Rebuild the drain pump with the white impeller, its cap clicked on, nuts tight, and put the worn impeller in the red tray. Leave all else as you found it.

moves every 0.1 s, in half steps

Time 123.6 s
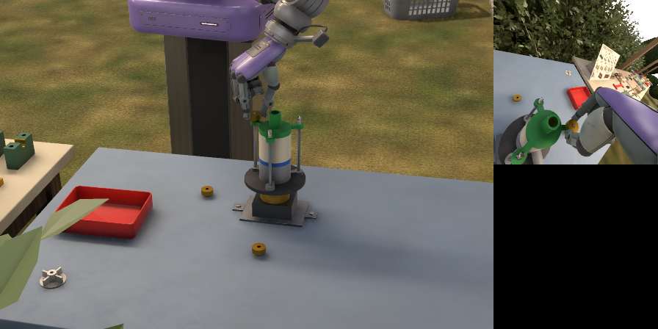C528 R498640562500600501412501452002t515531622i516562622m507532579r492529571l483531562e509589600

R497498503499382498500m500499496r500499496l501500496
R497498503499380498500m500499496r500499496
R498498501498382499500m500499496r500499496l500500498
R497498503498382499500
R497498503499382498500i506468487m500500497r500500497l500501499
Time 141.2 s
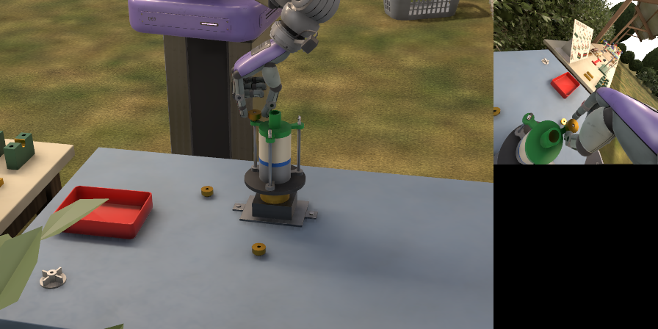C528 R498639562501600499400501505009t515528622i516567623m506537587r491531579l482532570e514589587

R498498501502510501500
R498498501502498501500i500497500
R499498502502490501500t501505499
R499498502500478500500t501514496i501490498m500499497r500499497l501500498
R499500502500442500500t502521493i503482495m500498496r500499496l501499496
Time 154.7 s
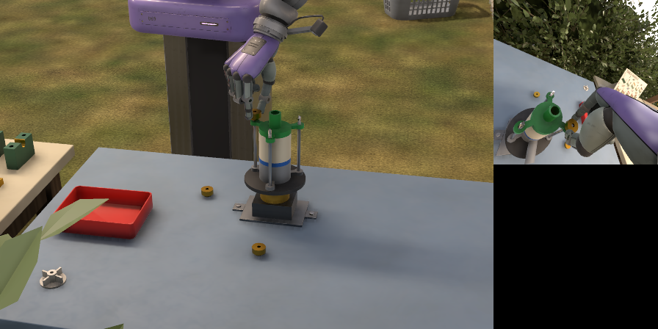C528 R498639562500600502439501421003t515530621i516563622m507533578r492529572l484530562e501589608

R498498501499382498500m500499496r500499496
R498498501499382498500m500499496r500499496l500501498
R498498501499380498500t502519493m500499496r500499496
R498496501499388498500
R498496501497428497500m500500497r500500497l500501498
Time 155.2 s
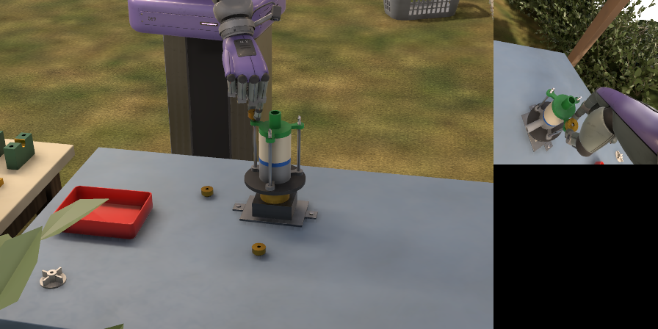C528 R498639562498600501536502407002t516532621i516564622m507532573r492528567l483531558e479589610

R498496499499470496500
hold
Rm500500498r500501498
hold
R498498501500504500500t500510497i501491498m500500499r500500499
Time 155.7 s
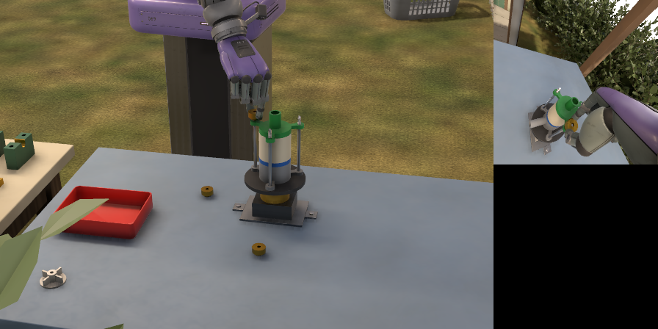C528 R498639562500600501548501412002t516531621i516564622m507532570r492528565l483531556e476589609

R498498501500508500500t500499500i500499500m500500501r500499501
R498498501500534500500i500501500
R498498501500576500500
R499498502499604502500t500499500i500501500
R501498502499616502500i500501500
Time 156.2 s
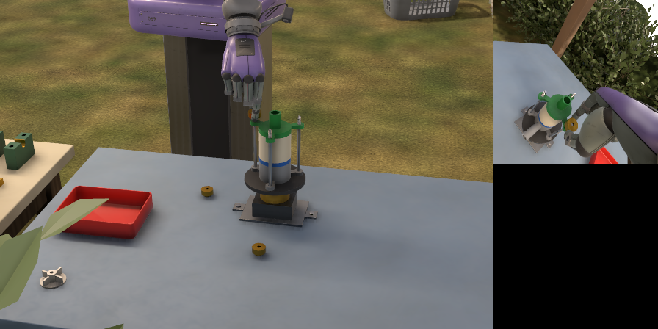C528 R498639562500600502504502400006t516529622i516567623m507532571r492527566l483531556e485589613

R499498502499618502500t500498500i500502500
R498498499499618502500
R498498499499618502500t500497500m500501503r500501502l500500502
R500498500499620502500t500497500i499502500m500500506r500502505l500500508
R499498502501620502500t499500500i499500500m499504515r499504512l499501514
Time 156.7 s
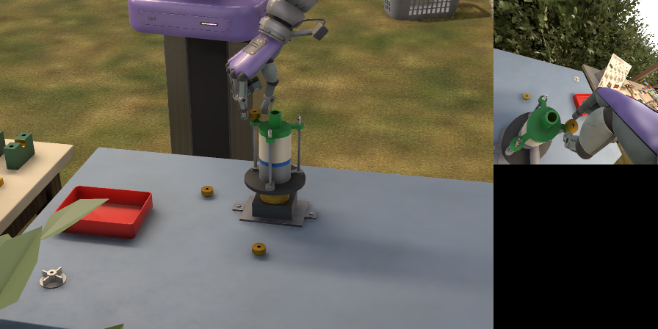C528 R498639562502600500411501455011t515525622i516569623m507533575r492529570l483531561e507589603

R499498502501620502500t499500500i499496500
R499498502501596502500i500493499
R498498501502556501500t501506499i501498500r500500501
R498498501t501501500i500502500
Rt500504500i499504500m500500501
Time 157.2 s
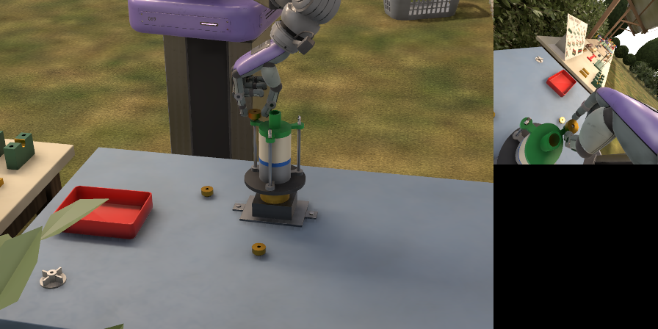C528 R498639562501600499400501509009t515527622i516567623m506536586r491531578l482532570e514589586

R499498502502494501500t500506499i500496500m500499499r500500498
R499498502502486501500t501513496i502487498m500498496r500499496l501499497
R498498501500460500500t502520492i503479494l501499496
R498496501500424500500t502520492i503480494m500498496r500499496l502499496
R497494503500394500500t501522492i503479494m501498496r500499496l502500496
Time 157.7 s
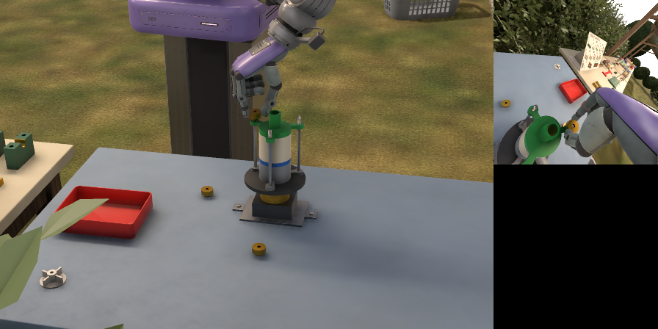C528 R498639562501600501404501472004t517530621i516563622m506534582r491530575l483531566e512589593

R497492503498382499500m501499496r500499496l502500496
R497492503498380499500m500499496r500499496l501499496
R497492503498380499500m500499496r500499496l500499496
R497490503499380498500m500499496r500499496
R495492503499382498500m500499496r500499496l500500498
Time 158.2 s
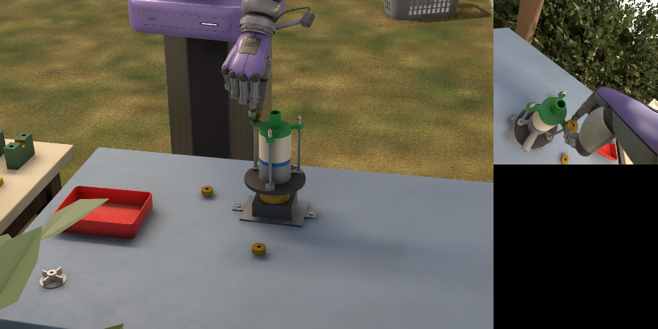C528 R498639562500600502476502403003t517530622i516564622m507532576r492529569l483530560e494588612

R495492503497382497500m500499496r500499496l500501498
R495492503497382497500
R496490501497406497500t499521492m500500497r500500496l500501498
R496490501497450497500
hold
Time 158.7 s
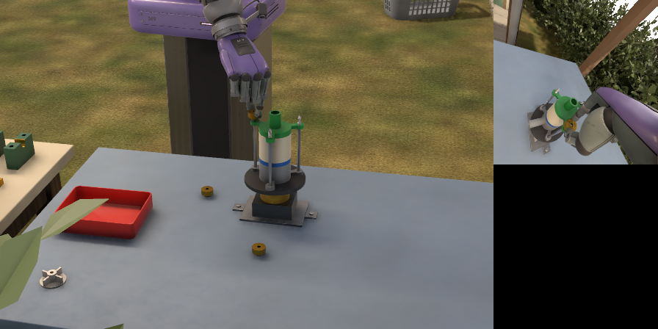C528 R498638562500600500548500412000t517532621i515564622m507532572r492528565l483531556e476588609

Rt499520492m500500498r500501498
Rt501510496i502488496r500501498l501500501
R500500500500500500500t501506497i501494498
R500494500t500503499i500497499
R499484502
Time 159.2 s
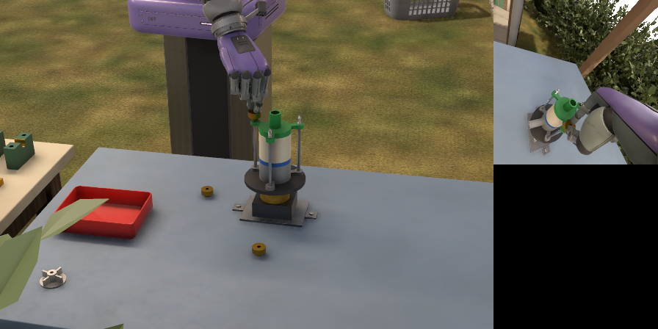C528 R498637562500600500548500412000t515537620i517556621m507532570r492529565l483531556e476587609

R498474501t501507497i501494498
R496470501t501505498i501497499
R485470496502502501500i500497499m500501501
R479476492t499493504i498512503m499504517r499502513l499501514
R485488494500502500500i498511503
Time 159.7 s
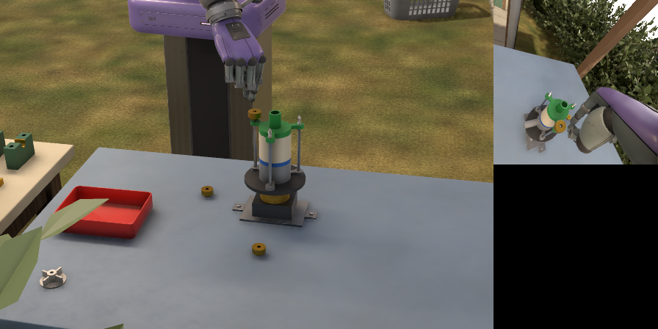C528 R495630561500600501547501412000t516538620i516559622m506534579r492529571l483531563e474582608

Rt499493503i499508502
Ri500499500m500502504l500501502
Rt500498500i500499500l500501502
R499498502500512500500t500495500i499503500
R499498502500528500500t500492500i499508501
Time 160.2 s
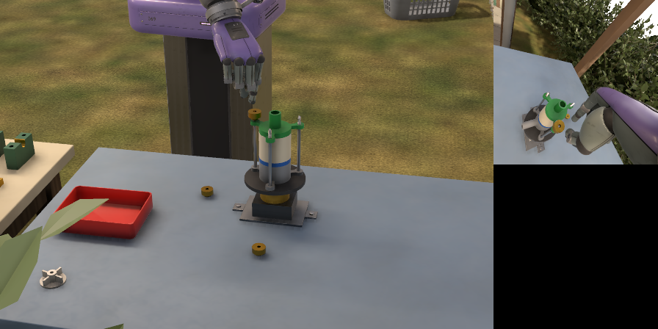C528 R495630560500600501542501409004t515531622i515564622m506536587r491531578l482532570e475582608

R501498504500548500500t500489500i499510500l500500501
R501498504500562500500i500508500
R503498503498572499500
R503498503498576499500
R503498505499578502500
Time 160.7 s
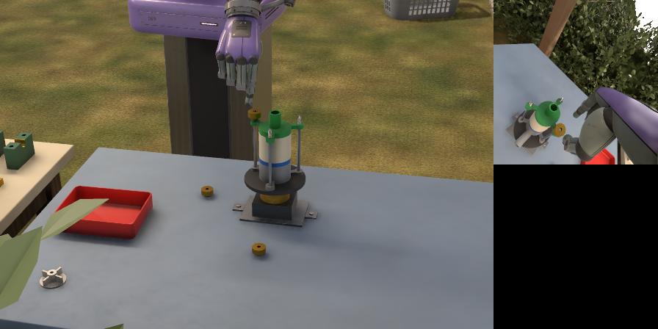C528 R496630561501600500485501401018t515522622i515573623m506536587r491531578l482532570e486582613

R503498505499578502500
R503498503499580502500
R503500503500580500500
R503500503502578501500
R503502503501578502500
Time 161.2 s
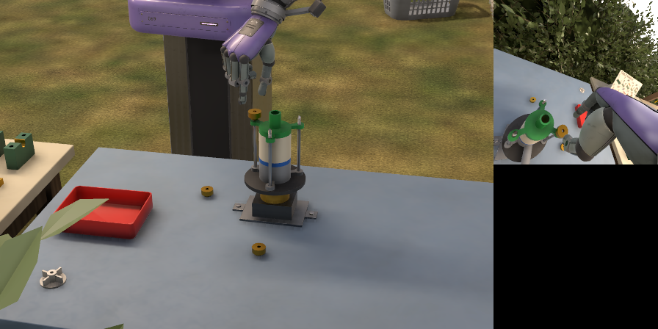C528 R497630562501600500425501434018t515522622i515573623m506536587r491531578l482532570e502582607

R503502503501578502500
R503502503502580501500
R501502502502576501500
R501504502502570501500
R499504502502560501500
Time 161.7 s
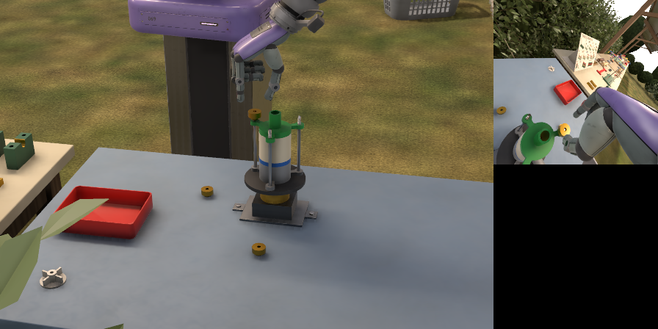C528 R498631562500600499400500493018t515522622i515573623m506536587r491531578l482532570e513582592

R499502502502546501500
R499500502502526501500
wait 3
R498498501
hold
R498498501500502500500
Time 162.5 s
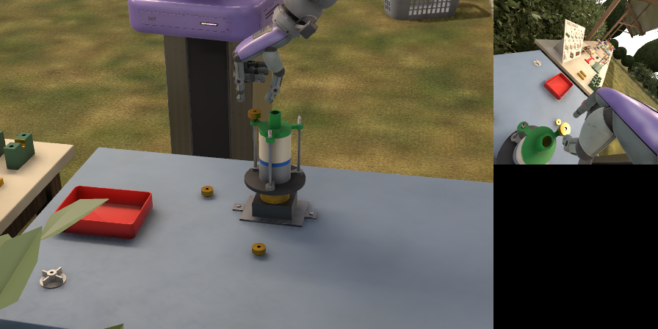C528 R498632562500600500400500509018t515522622i515573623m506536587r491531578l482532570e515583586

hold
hold
hold
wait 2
R498510501
R498524501499498498500
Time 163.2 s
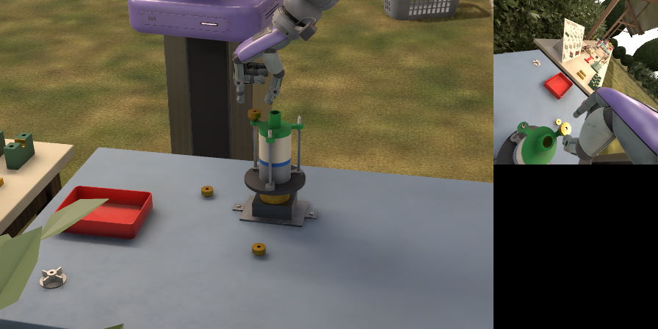C528 R498633562500600500401500510018t515522622i515573623m506536587r491531578l482532570e515583585

R498528501
R498524501
R498518501
R498512501
R499506502
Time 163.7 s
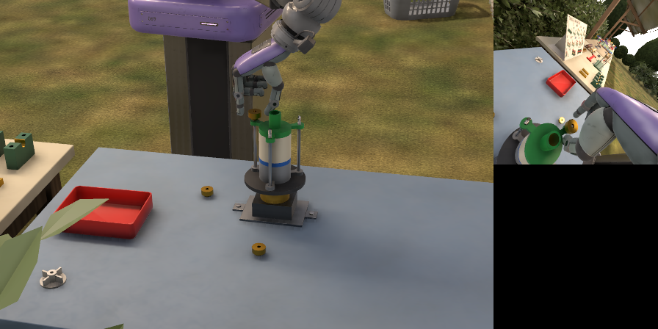C528 R498639562500600500400500509018t515522622i515573623m506536587r491531578l482532570e514588586

hold
hold
R498498501t500502500i500493499
Rt500505500i500490499
Rt500508500
Rt500510500i500498500
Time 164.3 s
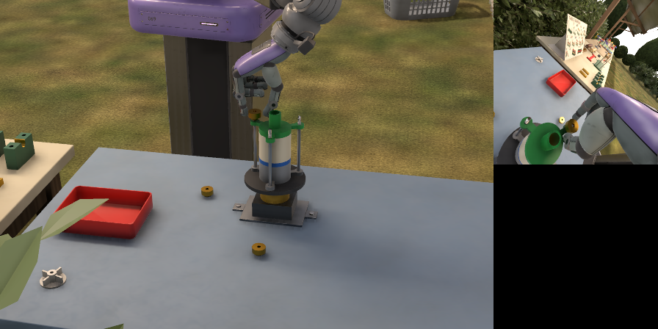C528 R498639562501600500400501509010t515526622i515565623m506536587r491531578l482532570e514589586

Rt500503500i500503500
Rt500499500i500501500
Rt501507497i501492498m500499498r500500498l501500499
Rt502516494i503483496m500498496r500499496l501499496
Rt502521492i503478494m500498496l502499496
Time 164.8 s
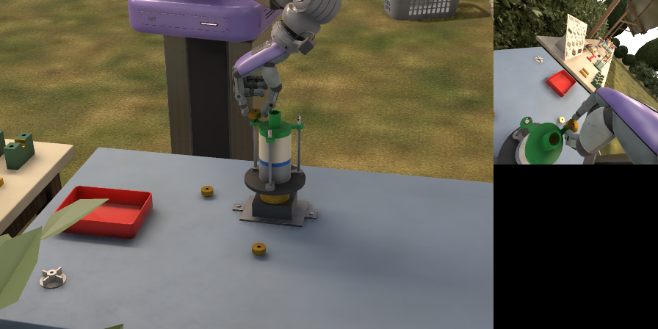C528 R498639562501600500400501509006t515530621i515564622m506536586r491531578l482532569e514589586

Ri503480495m500498496r500499496l502499496
Rm500498496r500499496l502500496
Rm501499496r500499496l501500496
Rm501499496r500499496l501499496
Rm500499496r500499496l500499496
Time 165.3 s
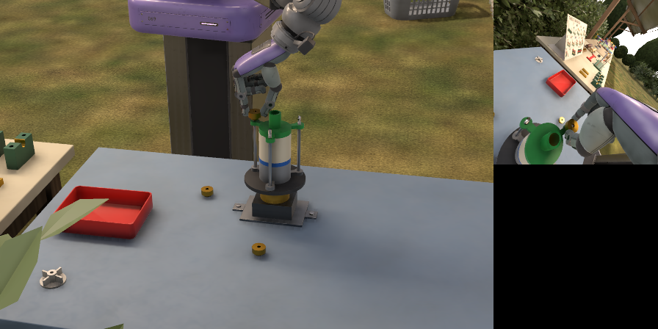C528 R498639562500600500400500509003t515530621i516563622m507533579r491529572l484531562e514589586

Rm500499496r500499496
Rm500499496r500499496l500500498
Rm500499496r500500496l500501498
R499498502500498500500
R499498502500492500500m500500497r500500497
R499498502500486500500r500500497
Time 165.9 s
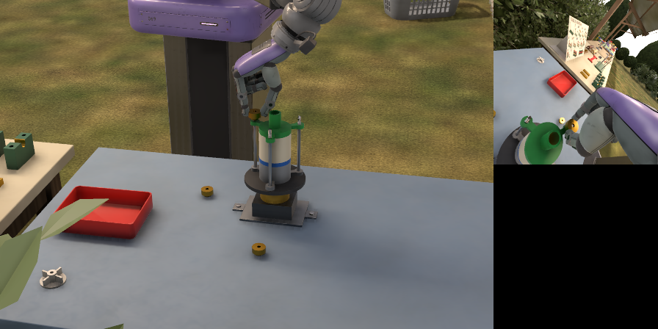C528 R498639562500600500400500506002t515530621i516563622m507532572r492528566l483531557e514589587

R499498502500462500500
R498498501500426500500m500501498r500500497
R499498502501398498500
R499498502500388500500
R499498502498388499500
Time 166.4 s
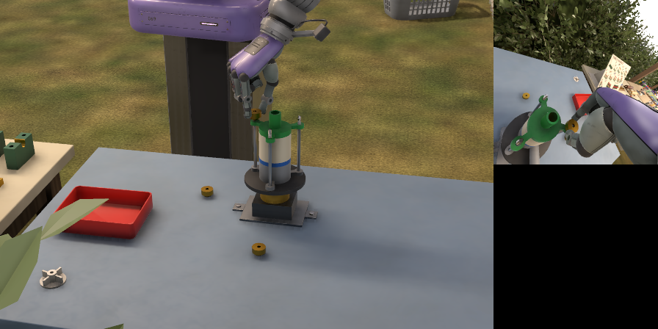C528 R498639562500600501422501437002t514530621i516563622m507533570r492528564l483531557e508589602

R497498503499388498500
R497498503499386498500
R497496503499386498500
R497494503499388498500
R497494503499388498500
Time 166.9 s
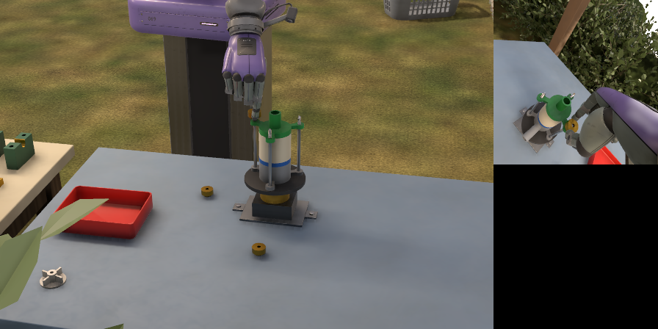C528 R498639562499600502509502400002t514531621i516563622m507533570r492528564l483531557e486588613

R498492501497406497500
R498492501497436497500
R497492503499466498500
R498496501501486498500t504519492r500501498
hold
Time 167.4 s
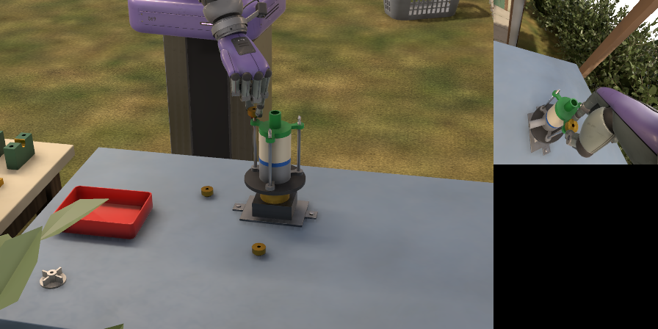C528 R498638562500600500549500413003t515530621i516563622m507533570r492529564l483531557e476588609

R498498501
R497498503500500500500
R499496502t503518494i503482495
R499488502
R498480501t502516494i503484495
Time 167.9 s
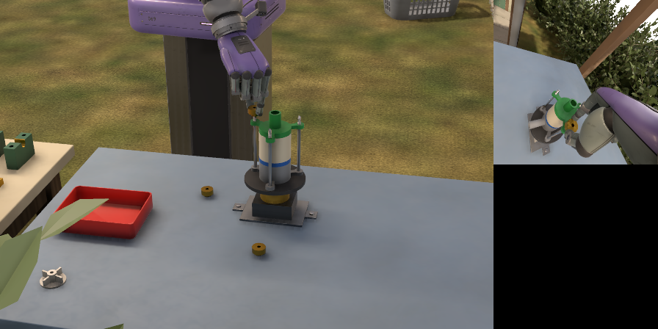C528 R498637562500600500549500413003t516530621i516563622m507533570r492529564l483531557e476587609

R497472503
R496468501500502500500i502485496
R486468496t502515495
R474476489500504500500
R458500480500506500500
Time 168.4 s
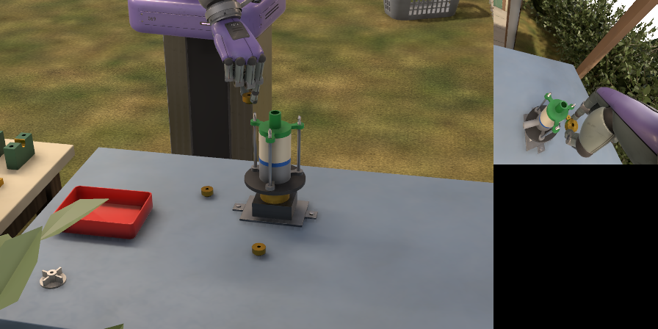C528 R496630561500600500547500412003t516531621i517564623m507533570r492529564l483531557e474582608

R445526475500508500500
R434552470500510500500
R430568469500510500500
R432576467500510500500
R434580470499512502500
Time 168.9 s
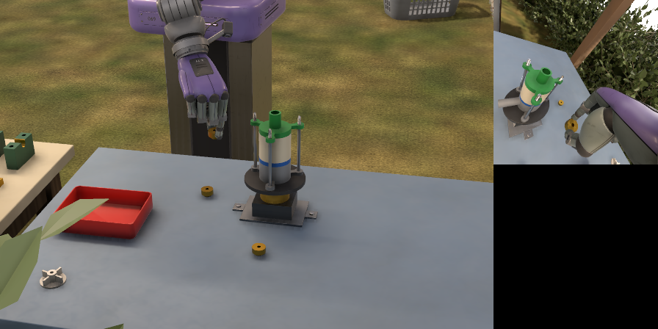C528 R478646552500600501539501408003t516531621i517564623m507533570r492529564l483531557e463593601

R439584473499512502500
R441588474500512500500
R445590475500510500500
R450590478499510502500
R459590483499510502500
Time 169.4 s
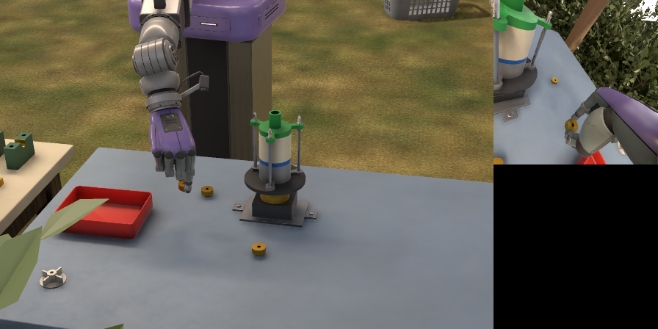C528 R464670545500600501530501405003t516531621i517564623m507533570r492529564l483531557e453612595

R470584488498510501500
R481568493
R492548500500504500500
R498524501500502500500
Rt503514496i501485496
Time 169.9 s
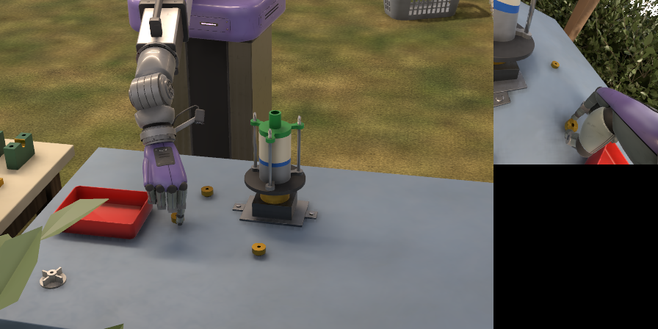C528 R461683544500600501526501403003t516531621i517564623m507533570r492529564l483531557e451625593

hold
hold
hold
R499502504498500501500
R499506504496500501500
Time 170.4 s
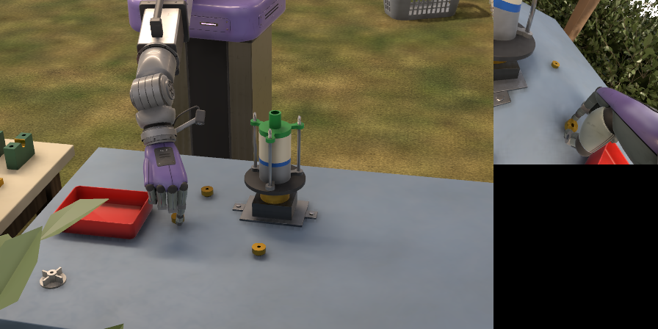C528 R461684544499600500526500403003t517530622i516563622m507533570r492529564l483531557e451626593

R499508504494500500500
R499508502
hold
Rt501511496i502489497r500500499
Rt500504499i500496499l501500500
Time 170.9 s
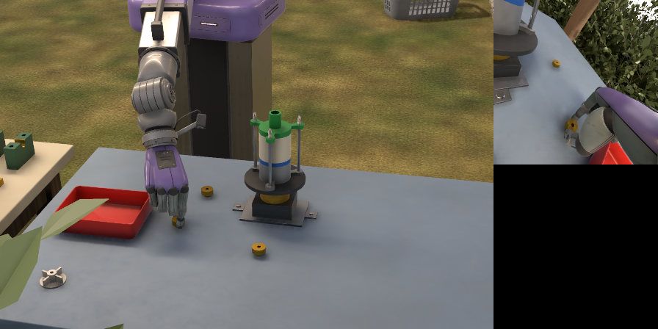C528 R461685544499600498526498403003t517530621i516564622m507533570r492529564l483531557e451628595

Rt500499500i500501500r499500500l499500500
Rr499500500l499500500
Rt500499500r500500499l500500501
Rt500499500i500501500r501500500l501500500
Rt500497500i500503500
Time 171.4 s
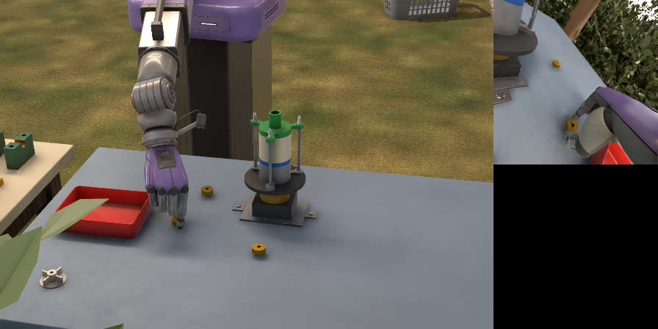C528 R461685544499600498526498403006t516528622i516566623m507533570r492529564l482531556e451628595

Rt500493500i500508500m500500504r500500503l500500502
Rt499494500i499507500m500501506l500499506
Rm500502511r499501509l500500510
Rm500501506l500501510
Rm500500507
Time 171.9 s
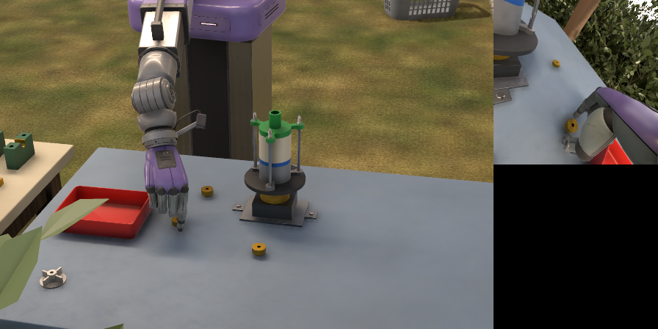C528 R461685544499600498526498403017t516522622i515573623m507534580r492530573l482531566e451628595

Rm499502507r500501503l500502505
Rr500501503l500501502
Rm500501503l500501502
Rm500501502r499501502l500500502
R499492502
R499482502
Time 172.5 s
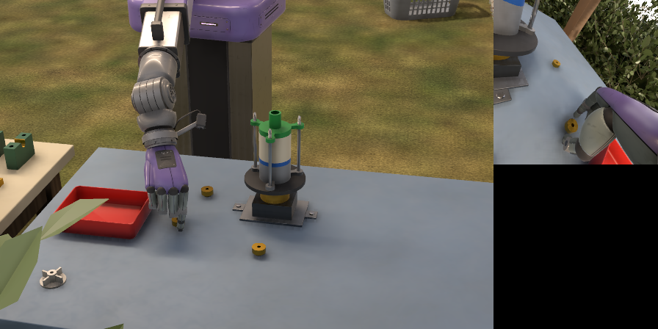C528 R461685544499600498526498403018t516522622i515573623m506536587r491531578l481532570e451627595

R498474501
R498470501
R498474501
R499484502
hold
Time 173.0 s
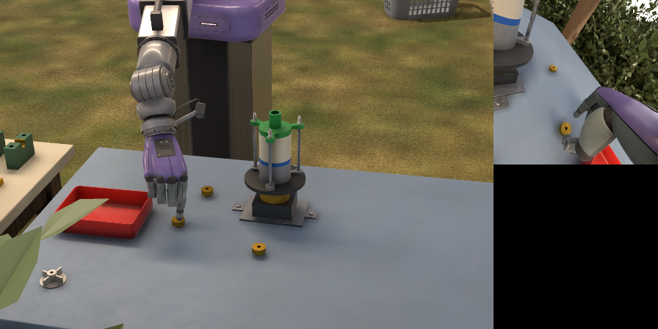C528 R461680544499600498526498403018t516522622i515573623m506536587r491532578l481532570e451623595

hold
hold
Rt499499501i500502501
Rt499492502i501510501m499506511
Rt499482502i502519499m498522527
Rt500474500i505524496m499551534
